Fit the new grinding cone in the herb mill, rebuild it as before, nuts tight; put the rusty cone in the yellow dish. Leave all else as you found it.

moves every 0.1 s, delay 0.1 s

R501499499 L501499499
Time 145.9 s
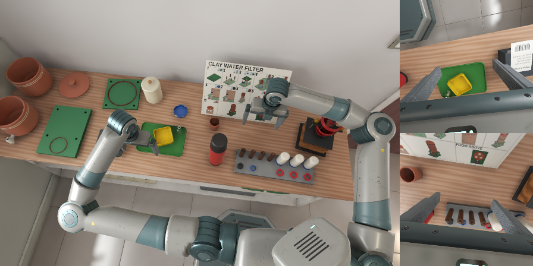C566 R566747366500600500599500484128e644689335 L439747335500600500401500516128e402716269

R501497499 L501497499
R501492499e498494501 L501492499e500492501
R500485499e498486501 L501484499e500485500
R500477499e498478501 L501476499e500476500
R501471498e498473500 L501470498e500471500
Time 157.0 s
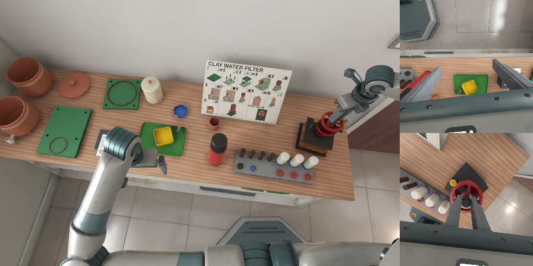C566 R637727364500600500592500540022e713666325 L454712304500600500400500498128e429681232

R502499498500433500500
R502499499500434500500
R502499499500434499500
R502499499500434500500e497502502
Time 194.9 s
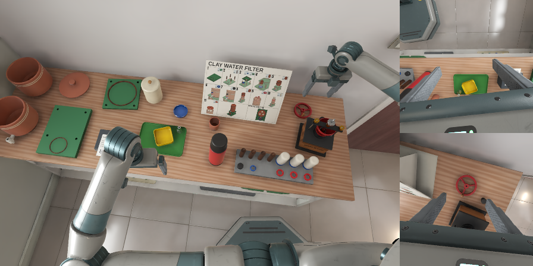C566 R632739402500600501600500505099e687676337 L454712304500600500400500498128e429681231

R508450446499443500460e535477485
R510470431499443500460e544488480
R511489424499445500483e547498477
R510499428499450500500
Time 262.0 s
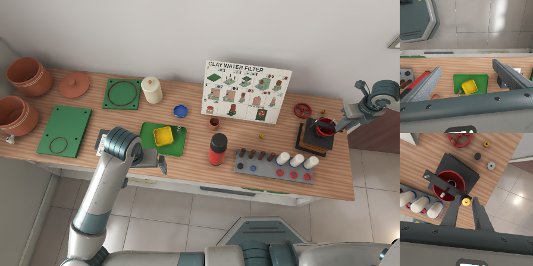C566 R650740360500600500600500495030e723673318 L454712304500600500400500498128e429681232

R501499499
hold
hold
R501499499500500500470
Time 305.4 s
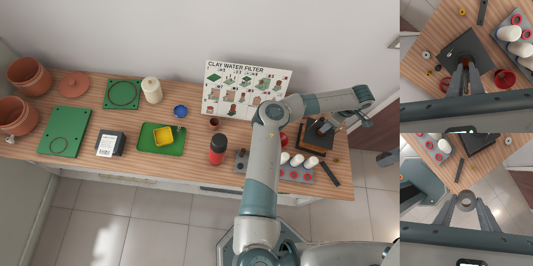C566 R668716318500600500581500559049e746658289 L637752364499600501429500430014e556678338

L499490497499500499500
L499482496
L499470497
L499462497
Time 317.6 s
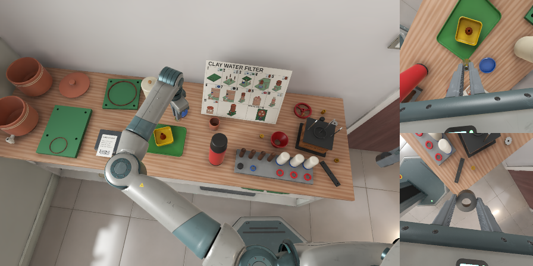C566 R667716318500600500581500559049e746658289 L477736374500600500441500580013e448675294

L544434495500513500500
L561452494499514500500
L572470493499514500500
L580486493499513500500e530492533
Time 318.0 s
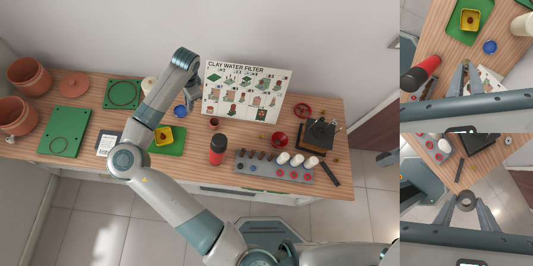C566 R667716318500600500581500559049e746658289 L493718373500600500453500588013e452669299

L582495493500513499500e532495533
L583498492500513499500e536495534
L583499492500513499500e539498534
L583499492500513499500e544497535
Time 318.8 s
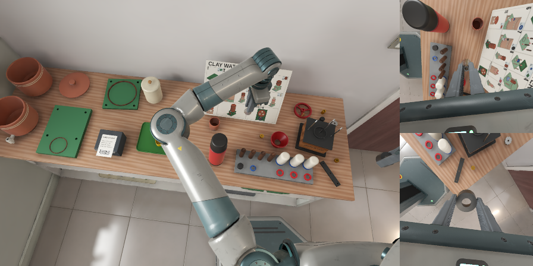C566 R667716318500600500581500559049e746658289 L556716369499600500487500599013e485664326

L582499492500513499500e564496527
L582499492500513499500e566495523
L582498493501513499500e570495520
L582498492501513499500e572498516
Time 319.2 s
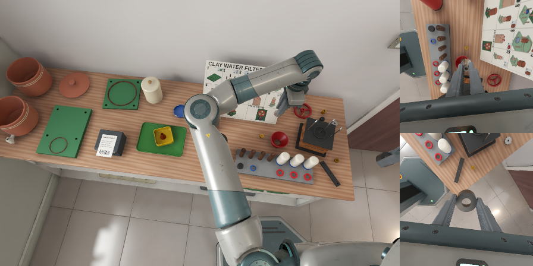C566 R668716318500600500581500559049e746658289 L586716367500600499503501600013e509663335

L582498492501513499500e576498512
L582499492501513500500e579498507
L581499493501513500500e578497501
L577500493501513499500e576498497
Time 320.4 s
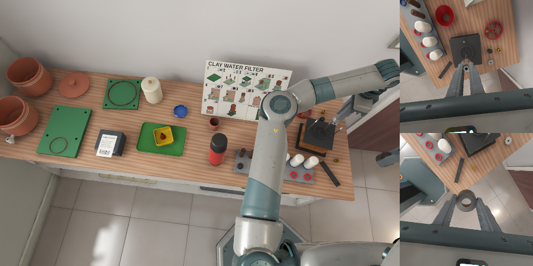C566 R667716318500600500581500559049e746658289 L638719363500600500532500595013e557663337

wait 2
L498498499
hold
L498498499
hold
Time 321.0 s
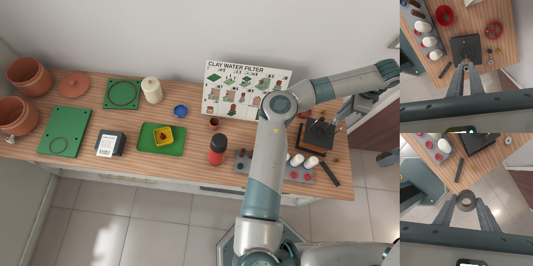C566 R668716318500600500581500559049e746658289 L638719363500600500532500595013e557663337

hold
L498502499
L498504499
L498507499
L499507499
L499508498
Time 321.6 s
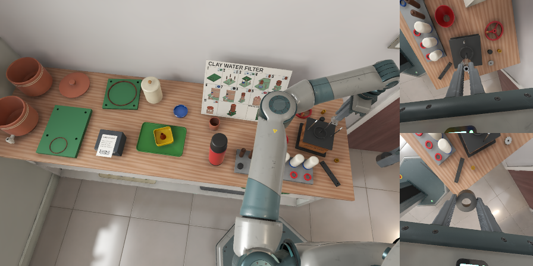C566 R668716318500600500581500559049e746658289 L637721364500600500532500595013e557664337

L499507498
hold
hold
hold
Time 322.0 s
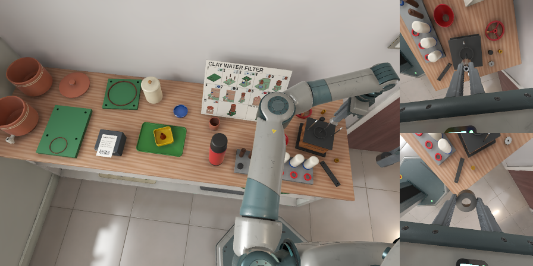C566 R668716318500600500581500559049e746658289 L637724364500600500532500595013e556666337

L499507498
L499515498
L499525498
L500530498
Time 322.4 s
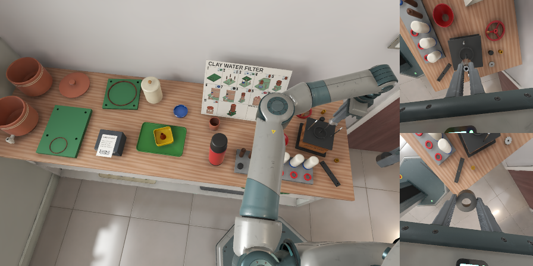C566 R668716318500600500581500559049e746658289 L637727364500600501532500595013e556669337

L500533498
L499533498e502520501
L499534498e500519500
L499534498
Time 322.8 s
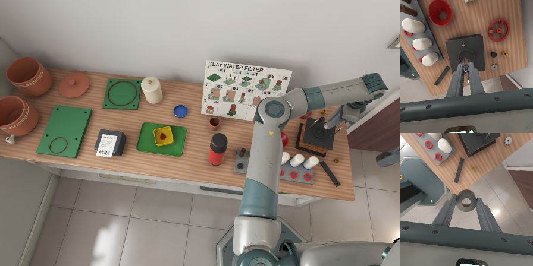C566 R668716318500600500581500559049e746658289 L637738364500600500532500595013e556674338

L499534498
L500531498
L500525498
L500516498
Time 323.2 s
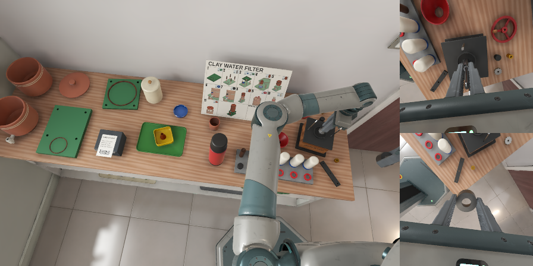C566 R668716318500600500581500559049e746658289 L637751364500600500532500595013e556683337

L499508498
hold
hold
L499498499
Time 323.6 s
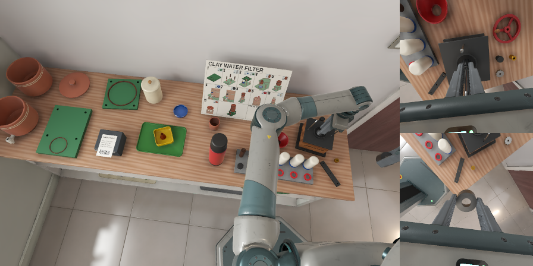C566 R668716318500600500581500559049e746658289 L637754364500600500532500595013e556684337

hold
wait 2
L499499499500500500512
hold
L499499499
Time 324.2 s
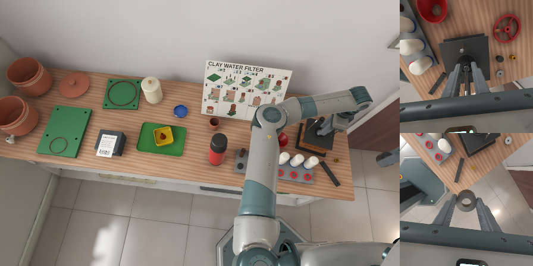C566 R668716318500600500581500559049e746658289 L637754364500600500532500595025e556684337

hold
L499496499
L499489498
L499475498
L499455499
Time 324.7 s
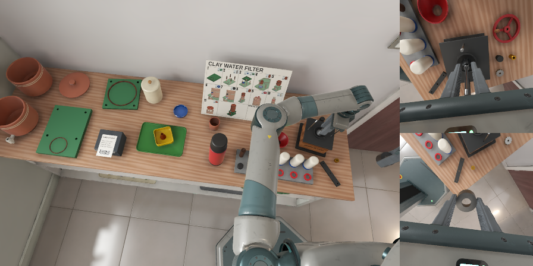C566 R668716318500600500581500559049e746658289 L637751363500600500532500595025e556682337

L499437499
L499424499e504454498
R498498501 L493420498
R494498507500497500500 L478424500
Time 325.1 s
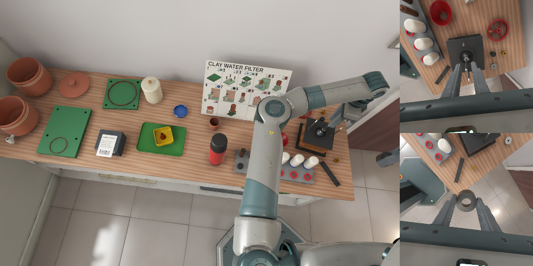C566 R668716318500600500581500559049e746658289 L637726364500600500532500595025e556667337

R487498518500493500500 L458439502
R476498533500488500500 L437463504
R467498547500483500500 L422484505e430496504
R461498557501479500500 L415496505e424502501
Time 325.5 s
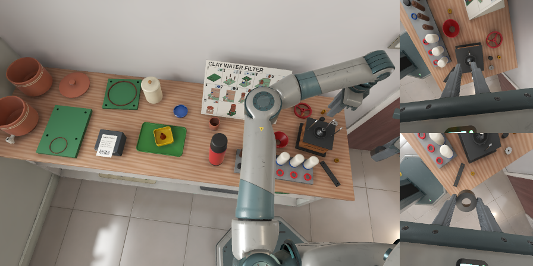C566 R661716328500600499573501569049e739657299 L618710365500600500532499595025e538659338

R458498561501477500500 L414499505e422493494
R458497563501476500500 L414500504e424492489
R459499562501477500500 L414499504e425495484
R462505558501478500500 L414500504e428503481
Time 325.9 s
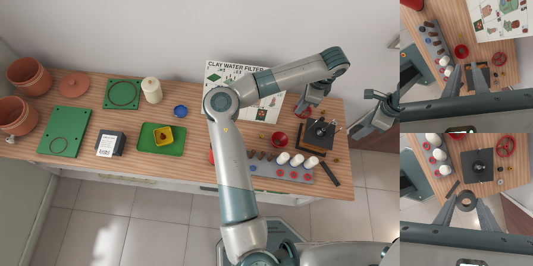C566 R648716348500600499553501585049e727657312 L591710367500600501532499595025e516658336

R468511547502481500500 L414500505e432507478
R480516529502486500500 L414500505e436507475
R490515514502492500500 L415499505
R498509503501496500500 L415498504
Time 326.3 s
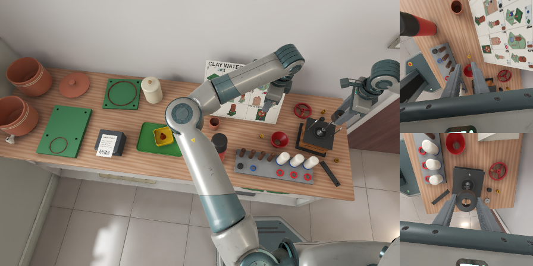C566 R637721363500600500534500594049e713659324 L560711369501600500532500595025e490659328

L416499504
L415499505e452507467
R500498499 L416499505e457505467
L420499505e463505469
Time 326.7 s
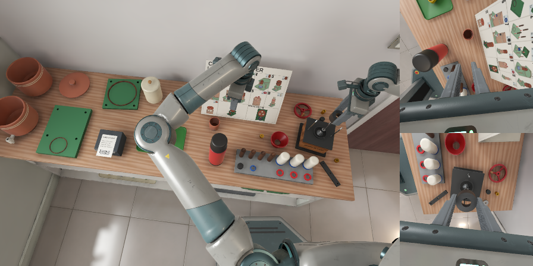C566 R637723364500600500531500595049e712661324 L530711370501600500532500595025e470662316

L430499504e472505475
L448499503e481505482
L467499501e490501490
L485499500
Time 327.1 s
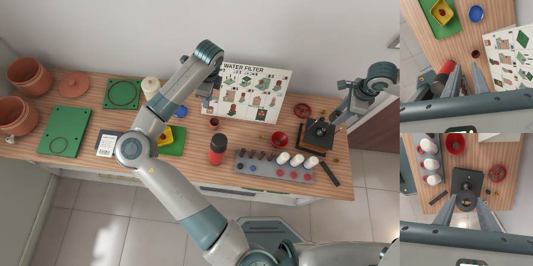C566 R637723364500600500531500595049e712661324 L505711372501600500532500595025e457663304

hold
hold
hold
hold
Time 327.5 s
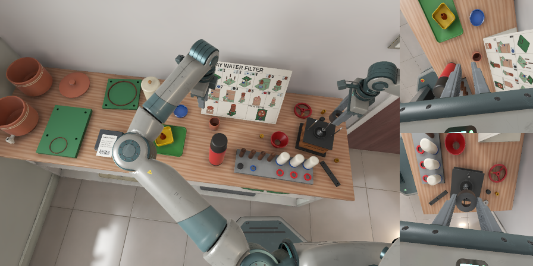C566 R637723364500600500531500595049e712661324 L504711372500600500532500595025e457663304

hold
R502498499 L502498498
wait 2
L501499499
hold
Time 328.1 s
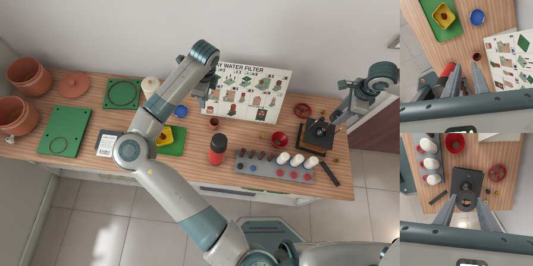C566 R637723364500600500531500595049e712661324 L504710372500600500532500595025e457663304

hold
R500507499 L501499499
R500517498
R501530498
R501538499e501521502
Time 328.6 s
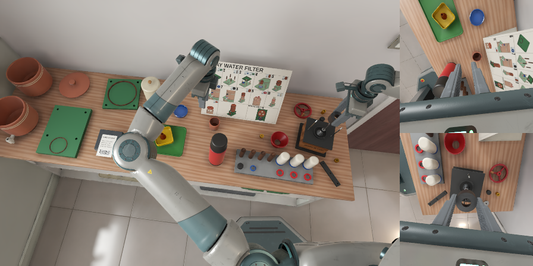C566 R637728364501600500531500595049e713664325 L504711372500600500532500595025e457663304

R501543499e500521502
R501544499
R500544499
R500542499
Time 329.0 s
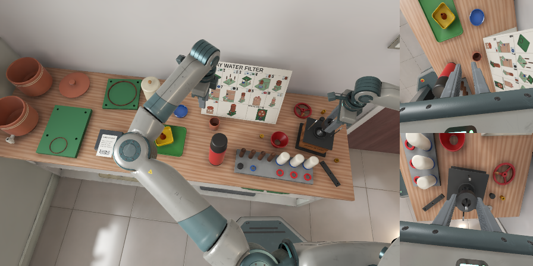C566 R637743364500600500531500595049e713670325 L504711372500600500532500595025e457663304

R500536498
R501528499
R501518499
R500512499
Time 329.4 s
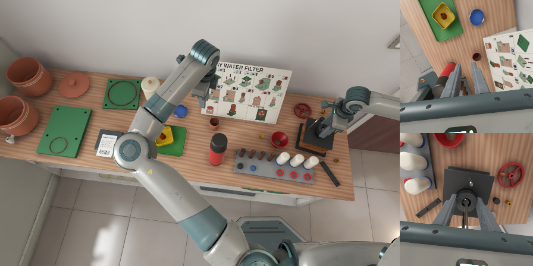C566 R637756364500600500531500595049e713678325 L504710372500600500532500595025e457663304

R500505499
hold
hold
R501500499500500500511
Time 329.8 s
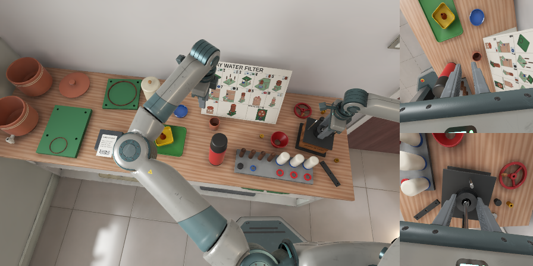C566 R637758364500600500531500595049e712680325 L504710372500600500532500595025e457663304

hold
hold
hold
R500495499
R500488499
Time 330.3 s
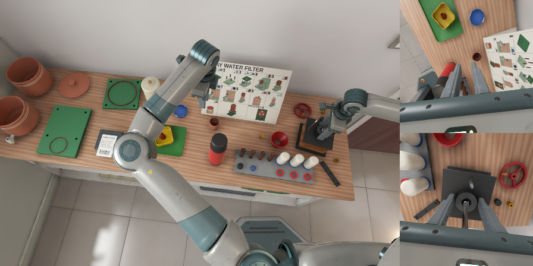C566 R637758364500600500531500595060e713680325 L504711372500600500532500595025e457663304

R500474499
R501457499e500476500
R500440499e500465499
R500428499
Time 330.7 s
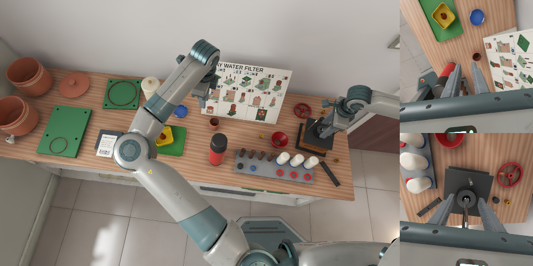C566 R637751364500600500531500595060e713676325 L504711372500600500532500595025e457663304

R492429498500504500500
R478437497500511500500
R458456495500520500535
R440476494499528500500e449480524
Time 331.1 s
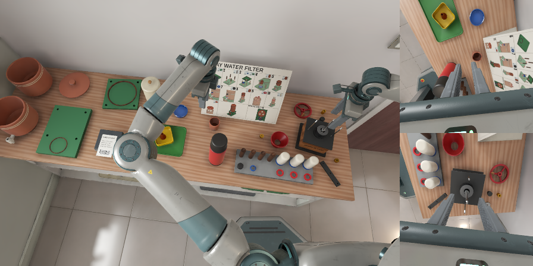C566 R633724363500600500539500592061e707660327 L504710372500600500532500595025e457663304

R429496493499532500500e440489527
R426511493500534500500e437497526
R434529493500535500500e443510522
R448547494501535501500e453523518
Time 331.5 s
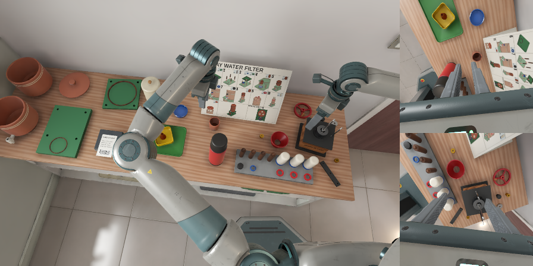C566 R608723361501600500571500570095e686657336 L504711372500600500532500595025e457663304

R464563496501535501500e468533513
R479573497501535501500e480540509
R490574498500530501500
R496571499500521501500
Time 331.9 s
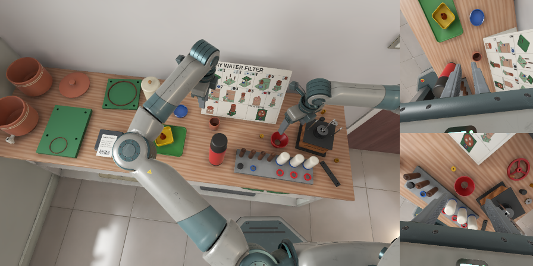C566 R595746360501600500594499533095e676670340 L504711372500600500532500595025e457663304

R499558499501511501500
R501543498
R501525499
R501511499
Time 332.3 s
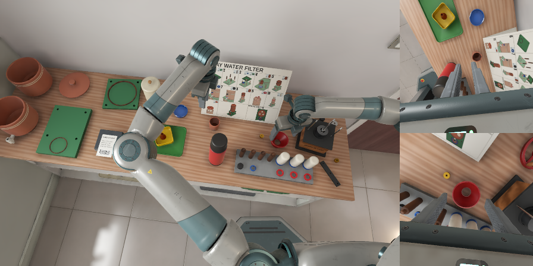C566 R594764360500600500598500520095e675680340 L504711372500600500532500595025e457663304

R501503499500500500500
hold
hold
R501504499
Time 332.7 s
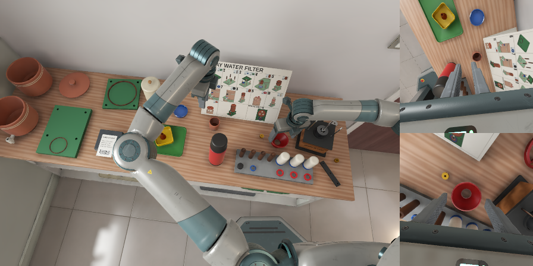C566 R594768360500600500598500520095e675682340 L504711372500600500532500595025e457663304

R501509500
R501517500
R501519500e495511500
R501517499
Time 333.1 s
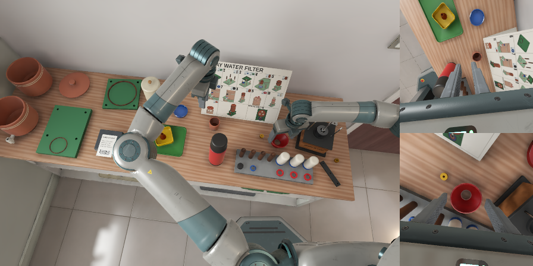C566 R594772360500600500598500520095e675684340 L504711372500600500532500595025e457663304

R500511499
R501506499
hold
hold
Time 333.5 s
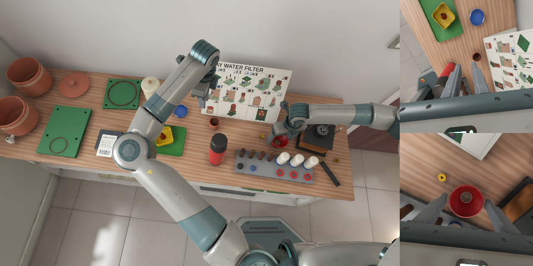C566 R594776360500600500598500520095e674686340 L504711372500600500532500595025e457663304

R501499499500500500460
R501499499500500500460
R501499499500500500460
R501499499500500500490
R500499499500500500490
R500499499500500500490
hold
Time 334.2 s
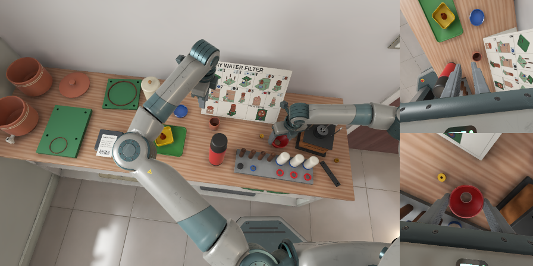C566 R594776360500600500598500520082e674687340 L504711372500600500532500595025e457663304

R501499499
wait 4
R501490499
R501479499
R501458500
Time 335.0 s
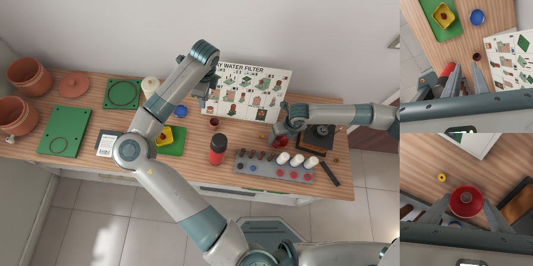C566 R594775360500600500598500520082e674685340 L504711372500600500532500595025e457663304

R501440499e504465501
R500425499500496500500e503456500
R501418499500491500500e504452498
R505415499500480500500e505454496
